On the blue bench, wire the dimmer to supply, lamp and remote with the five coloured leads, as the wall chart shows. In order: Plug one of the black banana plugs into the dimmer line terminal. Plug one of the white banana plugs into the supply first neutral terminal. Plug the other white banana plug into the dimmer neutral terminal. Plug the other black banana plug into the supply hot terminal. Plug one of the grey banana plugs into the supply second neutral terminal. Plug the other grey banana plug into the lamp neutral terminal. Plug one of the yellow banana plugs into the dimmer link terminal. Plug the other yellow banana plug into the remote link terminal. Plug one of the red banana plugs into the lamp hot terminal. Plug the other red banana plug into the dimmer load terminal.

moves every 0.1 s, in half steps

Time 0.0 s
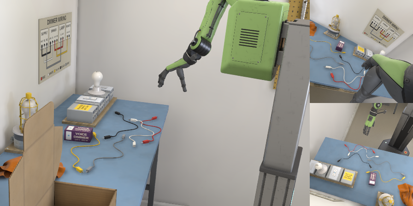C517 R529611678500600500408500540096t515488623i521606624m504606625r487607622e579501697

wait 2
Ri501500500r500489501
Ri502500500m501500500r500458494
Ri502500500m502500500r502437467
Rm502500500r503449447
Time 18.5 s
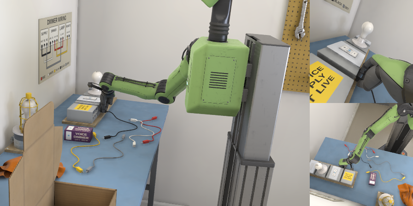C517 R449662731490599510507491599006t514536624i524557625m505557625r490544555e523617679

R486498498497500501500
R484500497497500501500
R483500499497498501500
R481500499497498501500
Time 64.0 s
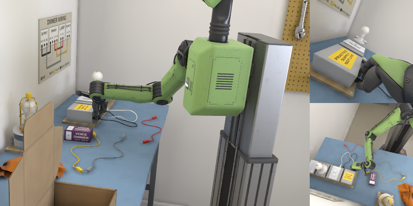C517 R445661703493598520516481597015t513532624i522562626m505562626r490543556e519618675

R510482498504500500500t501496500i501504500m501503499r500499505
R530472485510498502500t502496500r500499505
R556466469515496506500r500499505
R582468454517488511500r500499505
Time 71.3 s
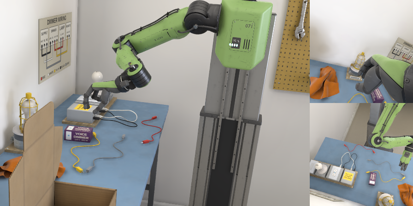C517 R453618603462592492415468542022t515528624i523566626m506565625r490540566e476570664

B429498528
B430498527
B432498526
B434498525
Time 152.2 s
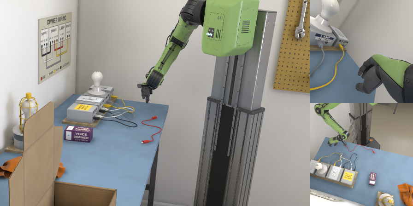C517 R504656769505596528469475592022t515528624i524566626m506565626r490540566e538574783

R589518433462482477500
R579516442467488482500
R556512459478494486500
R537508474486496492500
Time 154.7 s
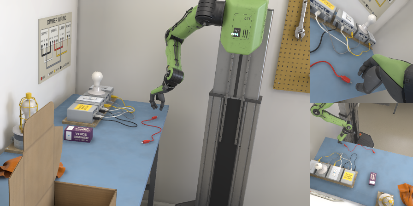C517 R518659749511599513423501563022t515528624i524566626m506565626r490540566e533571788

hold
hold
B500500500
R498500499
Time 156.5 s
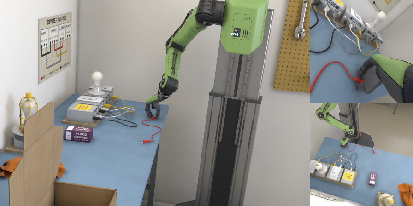C517 R513669743513598512422502563022t515528624i524566626m506565626r490540566e535581782

R500504500500500500500i500499500
Rt500505500i500494500m500495500
hold
Rt500505500i500494500m500494500
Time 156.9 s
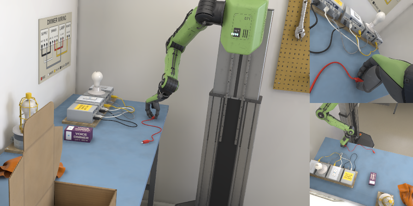C517 R513669743513598513423502563016t515531625i524564626m506562626r490540566e535581782

Rt500505500i500493500m500494500
Rt500505500i500493500m500494500
Rt500500499i500492499m500500499
Ri500491499
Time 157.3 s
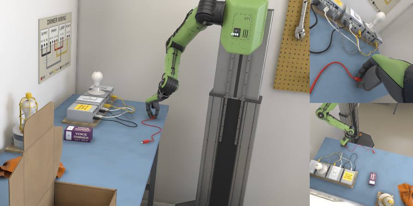C517 R513669743513598513423502563010t515533625i524557626m506559626r490540566e535581782

Rt501508498i499495498m500494498
Rt502520494i498492496m500489496r500500498
Rt504529489i497489494m499486494r500500497
Rt504530487i497487494m499486493
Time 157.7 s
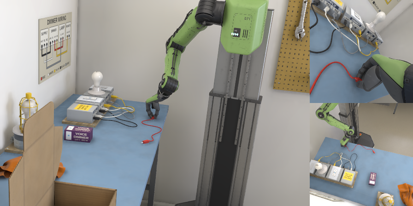C517 R513669743513598512422502563006t515535624i524556625m507557625r490541564e535581782

Rt504529488r500500497
Rr500500497
Rt503528488
Rr500500497
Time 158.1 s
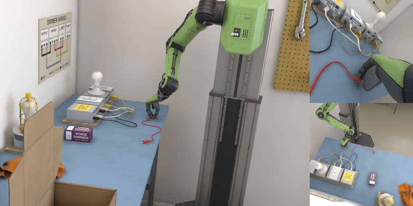C517 R513669743513598512422502563006t515535624i524556625m508557625r490541560e535581782

R501494498
R500476500499498502500
R494450493501488503500t503524490i497489496r500501498
R484428480501472503500t503520493i498491497m497489495r500501498
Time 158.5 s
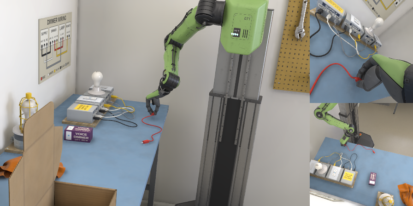C517 R512662742510599513418501558006t515535624i524556626m508557626r490541558e532577784

R473426467504456500500
R467440456507442494500t503523491i498489496m498487494r500501499
R463456450509436493500t502521492m500489494
R461466449511436494500i498489496m500489495r500501499
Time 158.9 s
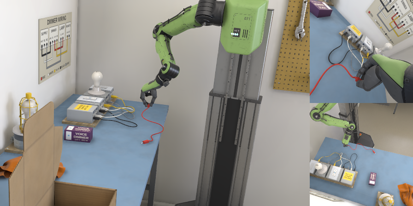C517 R504650733506597523402502518007t516535624i525557626m507557626r490542556e516566782

R463470450511436494500r500501499
R464474450512434497500
R464478450512434497500
R466482453514436497500
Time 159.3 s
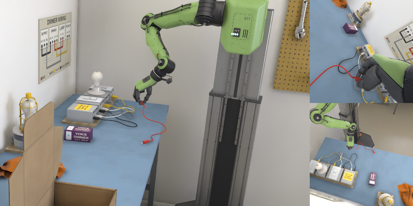C517 R496644722496594533405506469007t516535624i525557626m507557626r490543555e500555772

R467484454518440499500
R468486456517442501500t501520493i497490497m499488494
R476488464514454502500t502522492i497490496
R484494476511470500500t501520492
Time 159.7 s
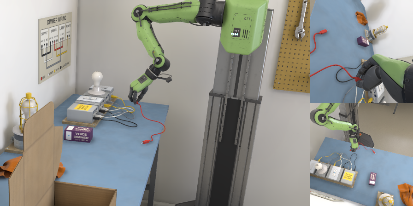C517 R489641714481590540424512437007t516535625i525556626m507557626r490543555e489544759

R492496488506482500500
R497498497
hold
hold
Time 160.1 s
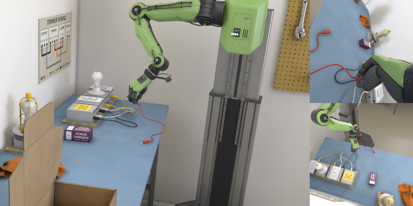C517 R488641714479589540427513433007t516535624i525556626m507557626r490543555e486542754

B501500497
B503500487
B506500473
Rt502521493i498491497 B508500459
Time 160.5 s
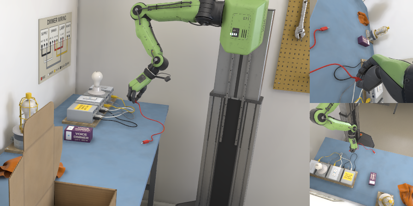C517 R487641718481589541424513437007t516535624i525556626m507557626r490543555e487542758

B511499447
R499500502 B513499438
B515499432
B516499428
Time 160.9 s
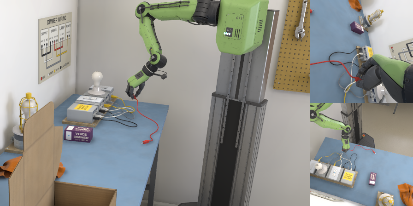C517 R486641737490589544413513453007t516535625i525557626m507557626r490543555e492541774

B516499426
B515499428
B514499432
B513499440
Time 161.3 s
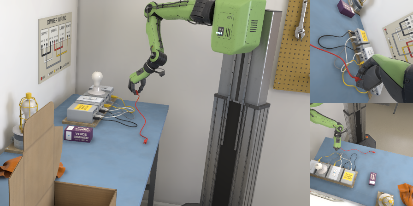C517 R489641757499589545405513473007t516535625i525557626m507557626r490543555e503541792

B511499450
B508500462
Rm498487493 B506500474
R501498498 B503500488
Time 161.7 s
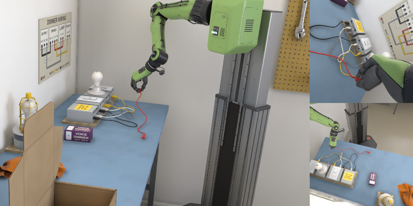C517 R492641765504589545403513482007t516535625i525557626m507557626r490543555e511541801

hold
hold
hold
R504504495499496497500
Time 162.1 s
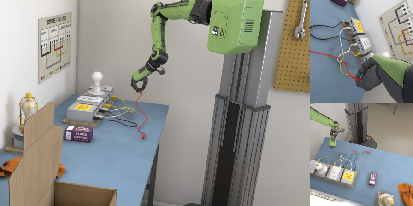C517 R492641765504589545403513482007t516535625i525557626m506556625r490543555e511541801

R506508490499488493500
R514518482497476486500
R522528474493466480500
R527538468490454478500t501522491
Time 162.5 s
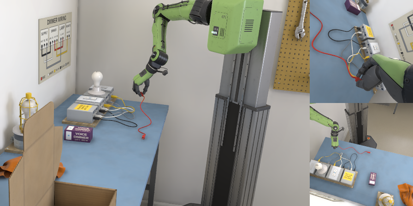C517 R495646761505590543411524462007t516535625i525557626m506556625r490543555e514543802

R532546466483446478500t501524490i497489496m499486492
R532552466477444482500t501527488i497488495m499485491
R530550469471444488500t502528488i496487495m500484491
R523546475468454493500
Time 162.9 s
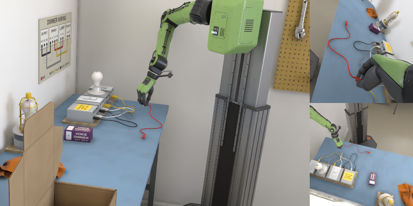C517 R502657754501596527437522425006t516535625i524557626m508556625r490543555e526550807

R520538483470468500500t502527489i497487495
R514526487475480503500
R510514491484490502500
R504506495493496501500t499521492i498492497m496489494
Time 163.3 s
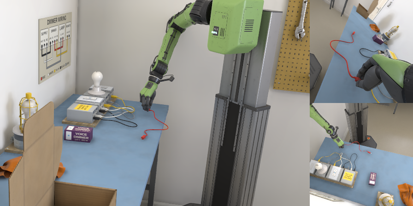C517 R504662751497599513447509416006t517535625i524556626m509556625r490543555e536556809

Rt499520492
Rt499521492i499492497
hold
hold
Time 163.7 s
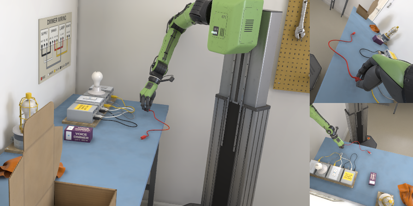C517 R504662751497599512448508415007t516535625i525557626m506556625r490543555e537556809

hold
hold
R502500501
hold
R500500500
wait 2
R500506500497502501500
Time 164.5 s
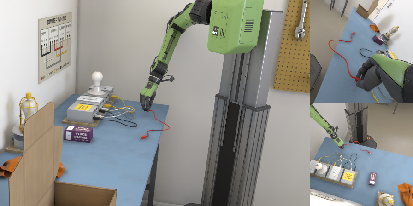C517 R504662751497599512448508415007t516535625i525557626m506556625r490543555e537556809

R500514500496502505500
R502520501495502507500
R502524501494502508500
R502524501494502508500
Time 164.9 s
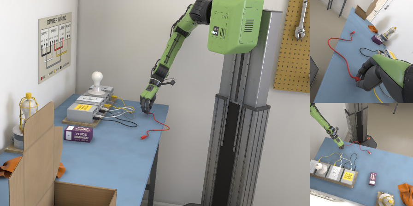C517 R504666751492599508446503416007t516535625i525557626m506556625r490543555e545562809

R502520501497500507500
R500514500498500506500
R500508500
hold
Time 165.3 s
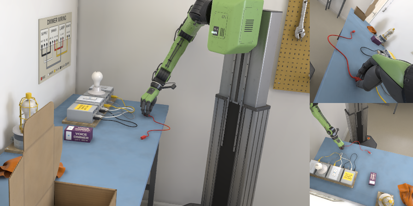C517 R504669751488599506446499416007t516535625i525557626m506556625r490543555e551567807

Rt500522492m499488494
Rt500525490i497490497m499486493
Rt500527489i497489496m499485492
R500500500t501528488
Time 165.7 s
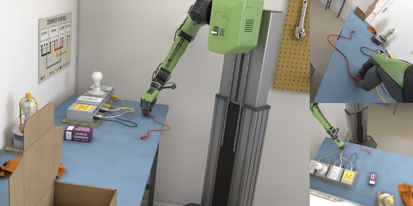C517 R504669751488599506446499416006t516535625i524556626m510556625r490543555e551567807

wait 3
Rt500524491i498491497
Rt500510497i499496499m498494498
R499498502t500499500i500501500m500501500
R499498502501500498500t500498500i500502500m500502500
R499498502t500498500i500503500m501503500
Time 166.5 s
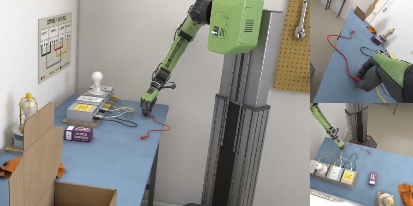C517 R504669751489599507446499416010t516532625i524557626m510557625r490543555e550566808

R500494500501500498500t500497500i500504500m501504500
R499484497504500495500i500505500m500505500r500498504
R496472500508500490500t499499499i500504499m498503500r500499505
R484456508515498485500t499498499i499505499m498504500r500499506
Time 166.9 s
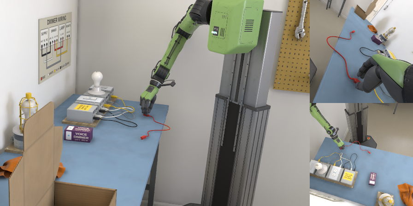C517 R504666751493599510446504416017t516530625i524562626m510562625r490542559e544562809

R470452514522496483500m498503500r500499506
R467470517517498490500i500502500m498503500r500499505
R471492518m498501500
R486500513501502498500
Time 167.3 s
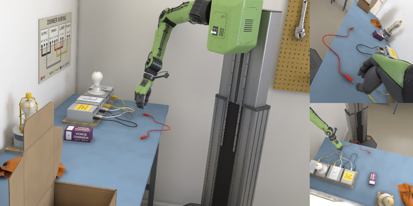C517 R498659755501598520448518417022t515528624i524565625m507565625r490541565e524548807

Rr500499501
R500500500
Rr500500501
hold
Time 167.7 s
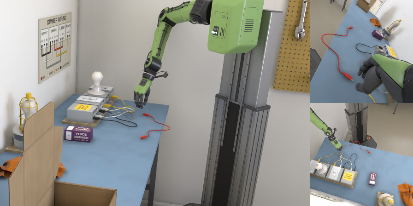C517 R497659756501598520447518417022t515528624i524565625m506565625r490540566e523547806

hold
hold
hold
hold
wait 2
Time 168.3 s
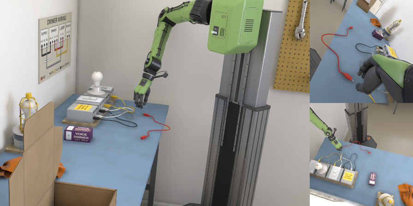C517 R497659756501598520447518417022t515528624i524565625m506565625r490540566e523547806

hold
R506504496497498501500
R514512493491498505500
R525526487485498511500
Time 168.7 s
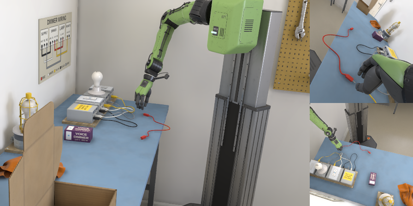C517 R498661755499598517448515416022t515528624i524565625m506565625r490540566e527550807

R536536482481498514500
R530538486485498515500
R515534491490500513500
R504524495
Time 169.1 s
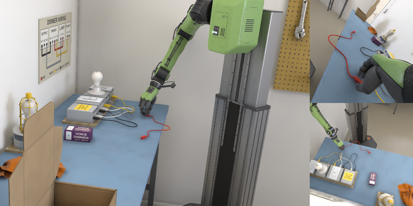C517 R504669752488599506447499415022t515528624i524565625m506565625r490540566e548565808

R501514498498502504500
hold
hold
Rt500504500i500497500m500495500
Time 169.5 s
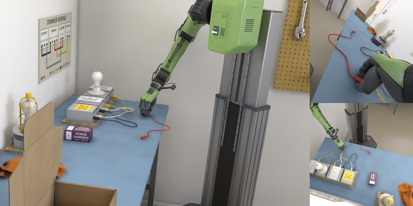C517 R504670751486599506447498415022t515528624i524564625m506565625r490540566e551567807

hold
Rm500495500
Rt501504500i500496500m500495500
Rm500495500
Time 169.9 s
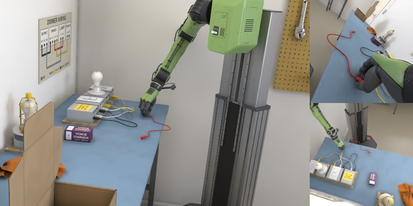C517 R503670751486599505447497415013t515532624i524561625m506558625r490540566e551567807

Rt500503500i500496500m500495500
Rt500504500i500495500m500495500
Rt500499500i500495500m500501500
R504504506503500499500i500494500
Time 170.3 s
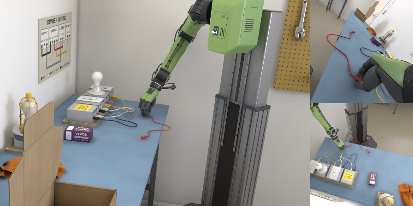C517 R503669751486599505447497415010t515533625i524559626m507556626r490540566e551567807

Rt501511497i499496498m499494497r500500499
Rt502522492i498492496m499489495r500500497
Rt503529488i498489494m499486493
Rt503526489i498487495r500500497
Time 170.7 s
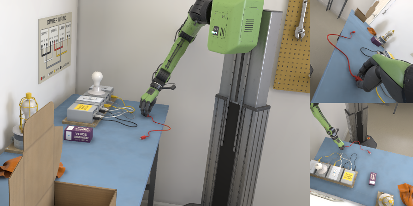C517 R504670751486599505447497415006t515535624i523558625m506556625r490540564e551567807

Rr500500497
hold
Rm499486493r500500497
hold
R500496504503500497500i498488495r500501497
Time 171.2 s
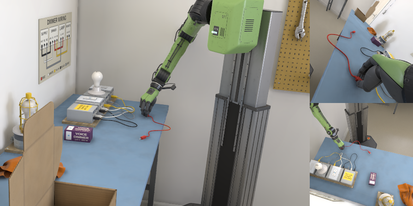C517 R504670751486599505447497415006t515535624i524558625m507556625r490541560e551567807

R497486501505500493500
R496468498508496490500
R497452501513490486500r500501498
R501456507507480483500
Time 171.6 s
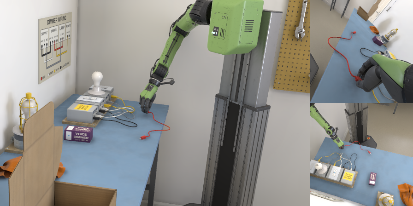C517 R503663751493599511450506413006t515535624i524557625m507556625r490542558e539558809

R503478514494468484500
R505496524482466490500
R510506528476478496500
R513508527476490501500
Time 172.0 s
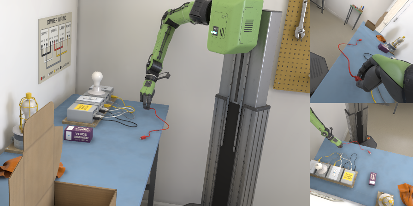C517 R505661755499600500470500405006t515535624i524557625m507556625r490542556e530550808

R508506516482498501500
R503504508490500502500
R501502503497500501500
hold
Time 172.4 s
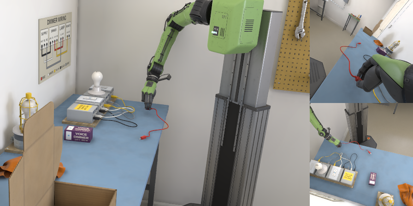C517 R506662757498600491471491405006t515535624i524557625m507556625r490542556e534552809

hold
R501506498503502503500
R503512499505506509500
R503520497506508511500
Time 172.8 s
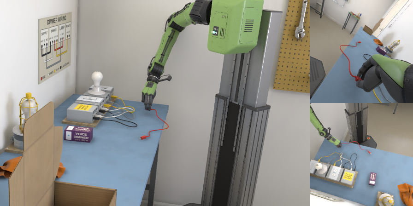C517 R506664757495600493469492405006t515535624i524557625m507556625r490542556e537554810

R503524497509510515500
R503524497510510513500
R503518499507508509500
R501512498506504507500
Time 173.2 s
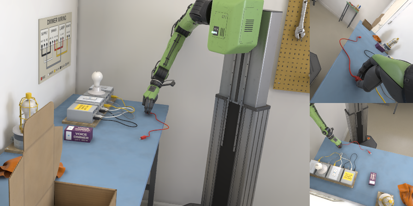C517 R506668757486599499464494407006t515535624i524557625m507556625r490542556e546560809

R501508498505502504500
hold
hold
hold
Rt501513496i499495498m499492497
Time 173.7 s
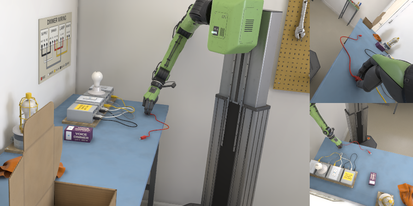C517 R506669757484599502463496407006t515535624i524557625m507556625r490542556e548562809

R500498500498500499500t499500500i500499500m500499500
Rt500498500i500501500m500501500
R500498500498498499500t500498500i500503500m500503500
R500498500t500498500i500504500m500503500
